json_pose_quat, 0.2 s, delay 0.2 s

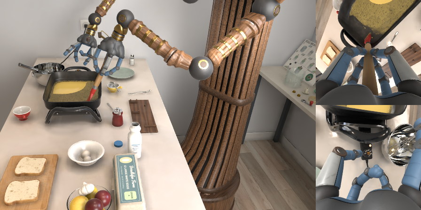R 577 -683 138, 46 10 -88, 20 -98 0, 55, tips 0 -37 179, 141 0 160, 0 38 178, 26 0 113. L 721 -209 270, 33 -20 -92, -60 -80 -4, 20, tips 0 20 178, 20 1 179, 0 -20 178, -19 0 178. Base. Camera 1450 920 844, -62 -61 -49, -73 68 8
{"right": {"position": [0.577, -0.683, 0.138], "rotation": [0.026, -0.966, -0.098, -0.240], "gripper": 0.055, "thumb": [0.000, -0.037, 0.179], "index": [0.141, 0.000, 0.160], "middle": [0.000, 0.038, 0.178], "ring": [0.026, 0.000, 0.113]}, "left": {"position": [0.721, -0.209, 0.270], "rotation": [0.044, 0.929, -0.313, 0.190], "gripper": 0.020, "thumb": [0.000, 0.020, 0.178], "index": [0.020, 0.001, 0.179], "middle": [0.000, -0.020, 0.178], "ring": [-0.019, 0.000, 0.178]}, "base": [0.000, 0.000, 0.000]}

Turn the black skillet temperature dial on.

{"right": {"index": [0.140, 0.000, 0.161]}, "left": {"position": [0.694, -0.237, 0.285], "rotation": [0.031, 0.937, -0.316, 0.147], "gripper": 0.005, "thumb": [-0.002, 0.003, 0.168], "index": [-0.008, 0.000, 0.161], "middle": [0.000, 0.007, 0.161], "ring": [0.011, 0.000, 0.158]}}
